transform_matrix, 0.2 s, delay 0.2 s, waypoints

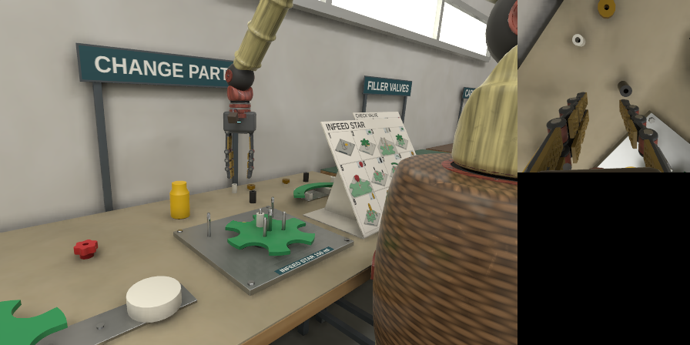R 626 -292 921, -1 1 -100, -96 -30 1, 45. Base. Camera 182 525 1140, 41 -88 -23, -90 -43 2
matrix: 0.295 -0.955 -0.013 0.626 -0.955 -0.296 0.009 -0.292 -0.013 0.009 -1.000 0.921; gripper: 0.045
base: 0.000 0.000 0.000

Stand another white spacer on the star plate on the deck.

matrix: 0.125 -0.992 -0.005 0.662 -0.992 -0.125 0.002 -0.338 -0.003 0.005 -1.000 0.912
base: 0.001 0.000 0.000
